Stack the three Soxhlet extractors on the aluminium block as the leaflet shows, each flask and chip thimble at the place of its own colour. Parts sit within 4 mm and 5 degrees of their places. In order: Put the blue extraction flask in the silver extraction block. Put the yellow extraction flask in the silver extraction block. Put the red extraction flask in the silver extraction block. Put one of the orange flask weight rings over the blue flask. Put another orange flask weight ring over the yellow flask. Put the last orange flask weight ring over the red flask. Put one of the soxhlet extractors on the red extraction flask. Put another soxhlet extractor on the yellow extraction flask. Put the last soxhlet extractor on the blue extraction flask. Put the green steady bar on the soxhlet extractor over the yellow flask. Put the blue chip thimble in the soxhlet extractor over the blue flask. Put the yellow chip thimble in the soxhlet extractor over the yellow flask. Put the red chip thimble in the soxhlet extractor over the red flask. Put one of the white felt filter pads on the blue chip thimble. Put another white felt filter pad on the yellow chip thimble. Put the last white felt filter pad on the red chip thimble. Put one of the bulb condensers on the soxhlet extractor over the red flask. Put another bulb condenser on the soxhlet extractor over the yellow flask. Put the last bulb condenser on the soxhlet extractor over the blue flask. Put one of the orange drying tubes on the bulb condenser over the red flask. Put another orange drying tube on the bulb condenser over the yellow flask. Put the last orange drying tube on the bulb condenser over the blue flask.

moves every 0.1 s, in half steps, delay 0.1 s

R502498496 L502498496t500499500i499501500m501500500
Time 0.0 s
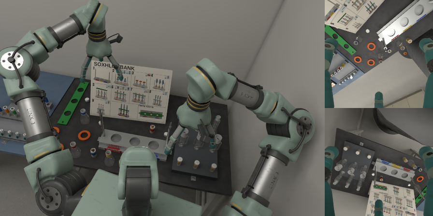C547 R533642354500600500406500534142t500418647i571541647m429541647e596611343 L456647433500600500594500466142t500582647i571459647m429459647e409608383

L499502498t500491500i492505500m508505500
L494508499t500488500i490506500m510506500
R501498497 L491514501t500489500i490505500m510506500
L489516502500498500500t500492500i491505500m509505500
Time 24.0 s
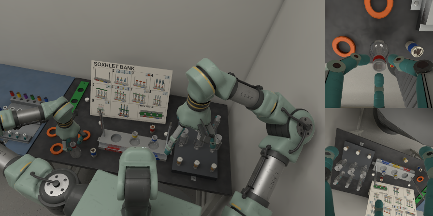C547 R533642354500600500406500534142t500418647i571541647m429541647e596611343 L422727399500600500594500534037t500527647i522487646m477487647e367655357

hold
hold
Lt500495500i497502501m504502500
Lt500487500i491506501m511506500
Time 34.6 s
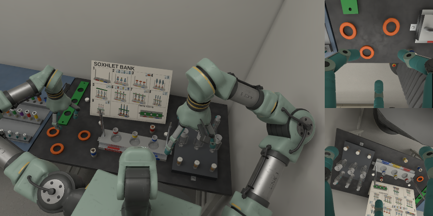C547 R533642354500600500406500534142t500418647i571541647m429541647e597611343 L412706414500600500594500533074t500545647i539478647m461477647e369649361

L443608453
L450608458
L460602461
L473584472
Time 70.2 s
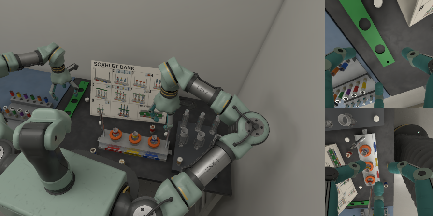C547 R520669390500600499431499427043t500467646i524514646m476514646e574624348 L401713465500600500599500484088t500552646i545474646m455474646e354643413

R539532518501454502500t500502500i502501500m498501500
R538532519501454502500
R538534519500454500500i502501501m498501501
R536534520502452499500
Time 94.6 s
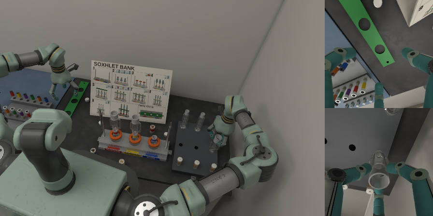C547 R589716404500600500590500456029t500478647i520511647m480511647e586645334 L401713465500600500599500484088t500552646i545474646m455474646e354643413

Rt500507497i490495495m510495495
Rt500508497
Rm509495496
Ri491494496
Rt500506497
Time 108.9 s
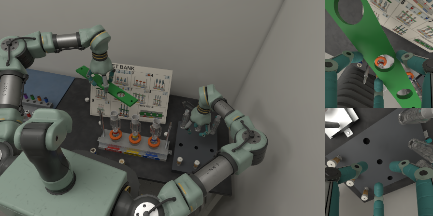C547 R563713413500600500594500533043t500470646i526515646m474515646e580640345 L456677444500600501559500581063t500542647i533480646m467480646e389624421

L596498405500458500500
L595504406500458500500
L593510407499458498500
L588514410499464498500m501505499
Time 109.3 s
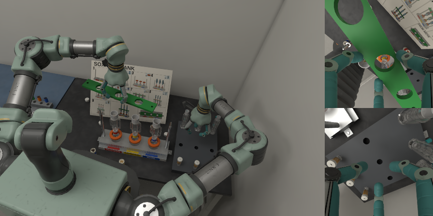C547 R563713413500600500594500533043t500470646i526515646m474515646e580640345 L473677427499600500537500593063t500542647i533480646m467480646e404624422

L579516418499474498500
L560518434500486500500
L543518452
L521512473
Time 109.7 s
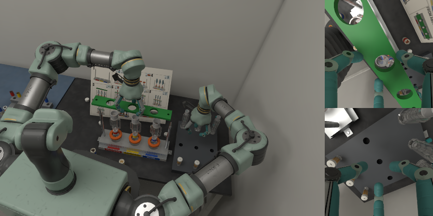C547 R563713413500600500594500533043t500470646i526515646m474515646e580640345 L488680413499600500520500598063t500542647i533480646m466480646e419627421

hold
L498498497
hold
hold
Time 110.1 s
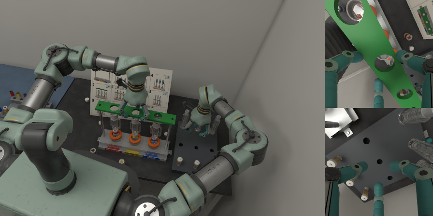C547 R563713413500600500594500533043t500470646i526515646m474515646e580640345 L491682410499600500519500598063t500542647i533480646m466480646e422628421

hold
hold
L496496500
hold
hold
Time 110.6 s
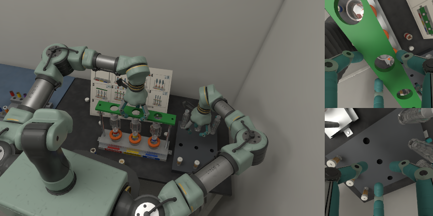C547 R563713413500600500594500533043t500470646i526515646m474515646e580640345 L491682410499600500519500598063t500542647i533480646m466480646e422628421

hold
hold
L494508499
L494518499
L494524499
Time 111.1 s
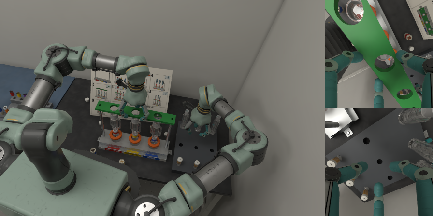C547 R563713413500600500594500533043t500470646i526515646m474515646e580640345 L491683410499600500519500598063t500542647i533480646m466480646e422629421

L497524499
L497522499
L496522498
L496520498
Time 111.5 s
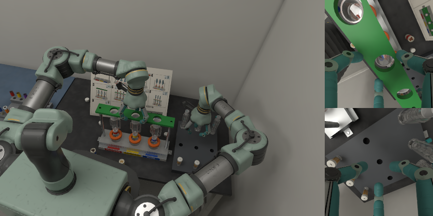C547 R563713413500600500594500533043t500470646i526515646m474515646e580640345 L491688410499600500519500598063t500542647i533480646m466480646e422632422

L496522498
L497520499
L497518499
L499512498
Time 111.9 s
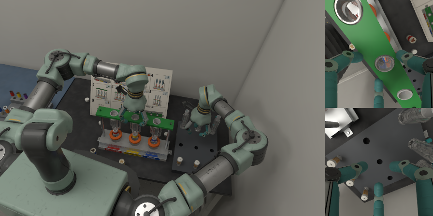C547 R563713413500600500594500533043t500470646i526515646m474515646e580640345 L490691410499600500519500598063t500542647i533480646m466480646e422635423

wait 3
L497496499t500493499i498505500m501504500
Lt500498500i499502500m500501500
Lt500501500i501500500m499500500
Lt500502500i502499500m498499500
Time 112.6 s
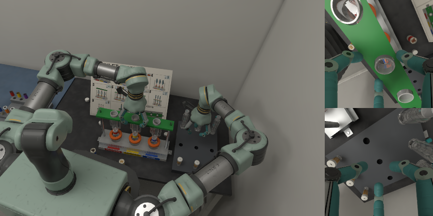C547 R563713413500600500594500533043t500470646i526515646m474515646e580640345 L491693410499600500519500598065t500543647i533479647m466480646e422636423

Lt500503500i503499500m497499500
L497494499t500504500i504498500m496498500
L496488498t500509500i512495500m489495500
L496482498t500507500m491496501
L496476498499500498500i507497500m494497500
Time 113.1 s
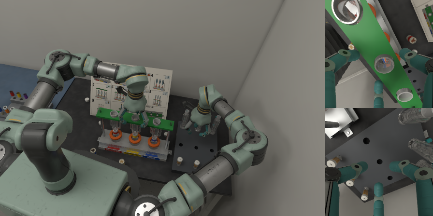C547 R563713413500600500594500533043t500470646i526515646m474515646e580640345 L491692410499600500519500598081t500550647i541476647m459476646e422635423

L496474498
L497480499
hold
hold
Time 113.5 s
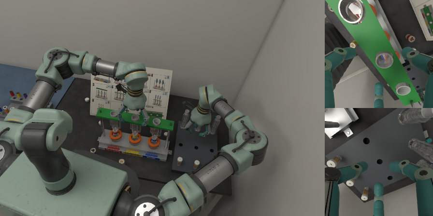C547 R563713413500600500594500533043t500470646i526515646m474515646e580640345 L490689410500600500519500598088t500552647i545474647m455474646e421633422

hold
L494484494t500497499i497502500m504502500
L486470490502502499500t500489499i490506500m511506500
L473462479502506499500t500488500i490506500
L458468467500510500500t500488500i490506500m510506500
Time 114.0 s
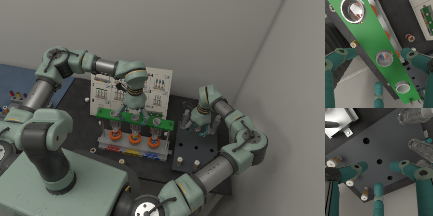C547 R563713413500600500594500533043t500470646i526515646m474515646e580640345 L490687410500600500519500598080t500548646i542476647m459476646e421632422

L442484449500516500500t500488500i490506500m510506500
L429502436500520500500t500488500i490506500m510506500
L419528426500524500500t500498500i498501500m501501500e455532514
L414548426498526501500t500496499i494504498m506503499
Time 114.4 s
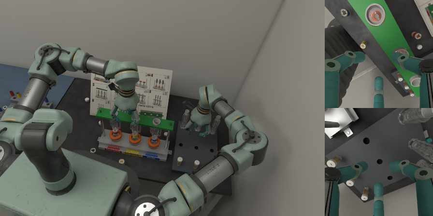C547 R563713413500600500594500533043t500470646i526515646m474515646e580640345 L482684402500600501528499596050t500532647i529483647m471484646e415630423

L411566440498526501500t500496500i497502500m503501500
L413576458500526500500i496503500m504502500
L410586480500526500500t500500501i500500501m501500500
L411590501500526500500t500496499i495503499m506504499
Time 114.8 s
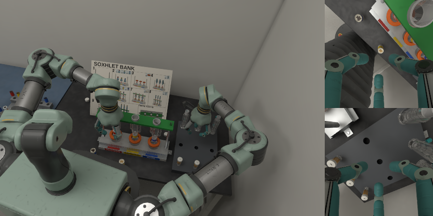C547 R563713413500600500594500533043t500470646i526515646m474515646e580640345 L467694391500600500542499591040t500527647i525486646m475486646e406638425

L412594517498528501500t500499500i499501500m501501500
L415594527498528501500t500496499i496502499m503502499
L426594529500526500500t500501501i501500501m499499501
L440592528500522500500t500501500
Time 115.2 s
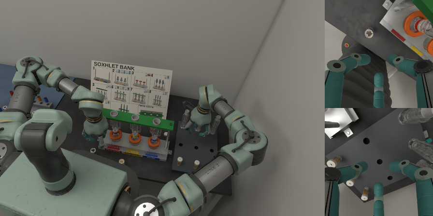C547 R563713413500600500594500533043t500470646i526515646m474515646e580640345 L452711393500600500557500582035t500525646i522487646m478487646e390648426

L459578521500514500500
L477560512i500499500
L490534504
hold
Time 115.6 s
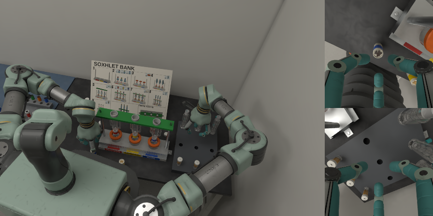C547 R563712413500600500594500533043t500470646i526515646m474515646e580640345 L443725398500600499565500576037t500526646i523487647m477487647e379657424

L499502498
hold
hold
L498506497
L499516494502502499500
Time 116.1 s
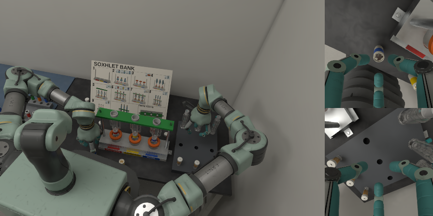C547 R563713413500600500594500533043t500470646i526515646m474515646e580640345 L443727398500600500565500576037t500526646i523487647m477487647e379658424

L499532494
L500542496
L499542498
L499536498
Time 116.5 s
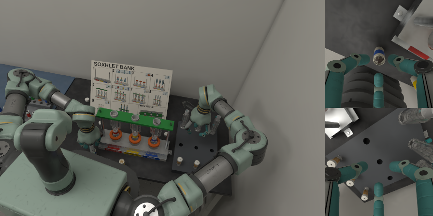C547 R563713413500600500594500533043t500470646i526515646m474515646e580640345 L443732397500600500565500576037t500526646i523486647m477487647e379662424

L499522498
hold
L499502498
Lt500496500i496503500m504503500
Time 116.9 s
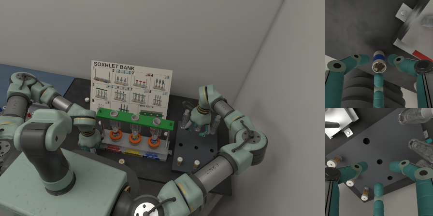C547 R563713413500600500594500533043t500470646i526515646m474515646e580640345 L443737397500600500565500576037t500526646i523486647m477487647e379665423

Lt500489500i489507500m511506500
Lt500489500m510506500
Lt500498499i496502498m504502498
Lt500496498i493504496m507504496
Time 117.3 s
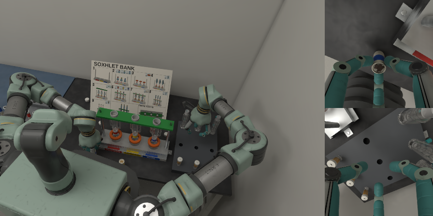C547 R563713413500600500594500533043t500470646i526515646m474515646e580640345 L443738397501600500565499576021t500518647i516491648m484490648e379665423

Lt500492496i489506493m511506493
hold
Lm510506495
Li491505495
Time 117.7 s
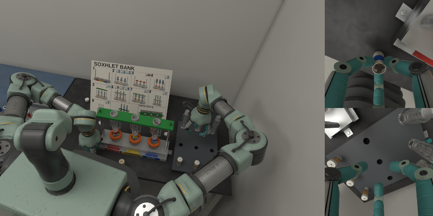C547 R563713413500600500594500533043t500470646i526515646m474515646e580640345 L443738397501600500565499576019t500518646i515491646m485491646e379665423

hold
hold
L499478498
L499456498
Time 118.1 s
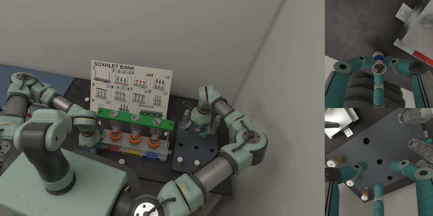C547 R563713413500600500594500533043t500470646i526515646m474515646e580640345 L443738397500600500565500576019t500518646i515491646m485491646e379665423

L502422499500506500500
L506398499500510500500
L514378496500516500500
L526370496500518500500
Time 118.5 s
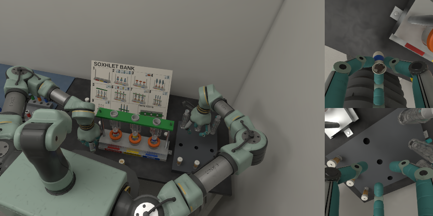C547 R563713413500600500594500533043t500470646i526515646m474515646e580640345 L444724397501600500568499573019t500518646i515491646m485491646e379658424

L540370496498520501500
L556374496498520501500
R499498498 L574384494498522501500
L587394493500522500500
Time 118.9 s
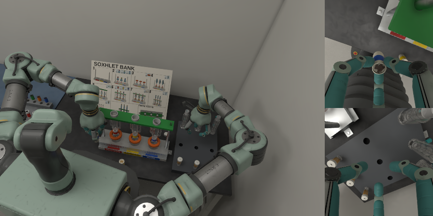C547 R563712413500600500594500533043t500470646i526515646m474515646e580640345 L450704397500600500575500566019t500518646i515491646m485491646e385642425

L597402494500520500500
L601406496500520500500
L604412501500520500500
L609418505502520499500
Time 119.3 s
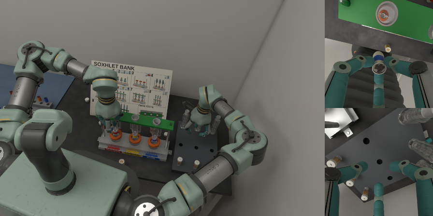C547 R563713413500600500594500533043t500470646i526515646m474515646e580640345 L468685396500600500584500554019t500518646i515491646m485491646e402629424

L613430512502520499500
L618442519502520499500
L621460528499520498500
L624476536499520498500
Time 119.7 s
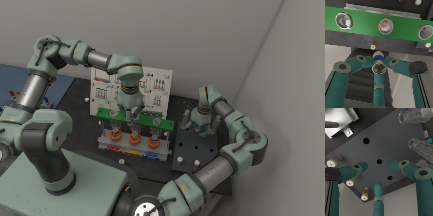C547 R563713413500600500594500533043t500470646i526515646m474515646e580640345 L489673399499600500590500543019t500518646i515492646m485491646e419619418

L616498543501518497500
L605512543502514499500
L578526534502508499500t500492496i492505496m509506496
L550528523
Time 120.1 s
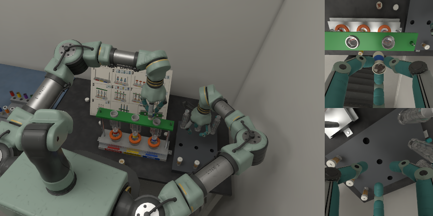C547 R563713413500600500594500533043t500470646i526515646m474515646e580640345 L510673406499600499594501534019t500518646i515492646m485491646e437617411

L522520512
L506510506
L498502501
L497498499501500497500
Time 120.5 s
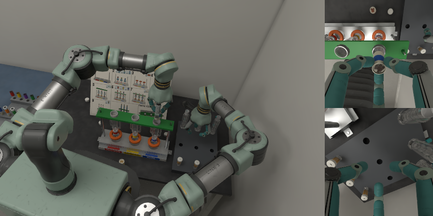C547 R563713413500600500594500533043t500470646i526515646m474515646e580640345 L515676409500600500594501533019t500518646i515491646m485491646e444620409

hold
hold
L497508499
L497516499
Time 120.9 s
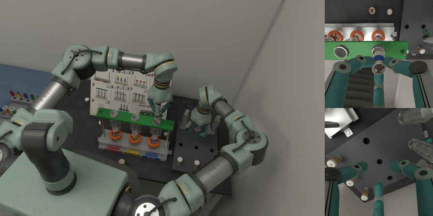C547 R563713413500600500594500533043t500470646i526515646m474515646e580640345 L515676409501600500594500533019t500518646i515491646m485491646e444621410

L496524498
L496526498
L496532498
L496538498
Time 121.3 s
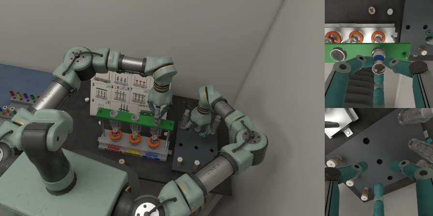C547 R563713413500600500594500533043t500470646i526515646m474515646e580640345 L515681409501600500594500533019t500518646i515491646m485491646e444623411

L496538498
L496534498
L497522499
hold
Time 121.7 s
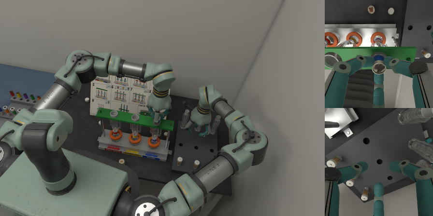C547 R563713413500600500594500533043t500470646i526515646m474515646e580640345 L515688409501600500594500533019t500518646i515491646m485491646e444627412

hold
hold
L496496498t500494497i494504497m507505496
Lt500498499i498501499m502502499
Lt500501500i501500500m499500500
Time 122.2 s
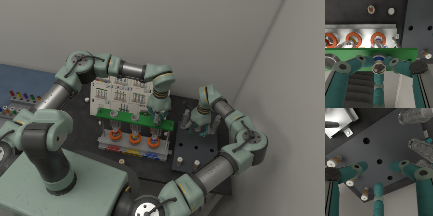C547 R563713413500600500594500533043t500470646i526515646m474515646e580640345 L515688409501600500594500533020t500518646i515491646m485491646e444628413

L496494498t500502500i502499500m498499500
L497482499t500503500i503498500m497498500
L496468498t500504500i503498500m496498500
L492462495t500505500i505497500m495497500
L485462488500502500500
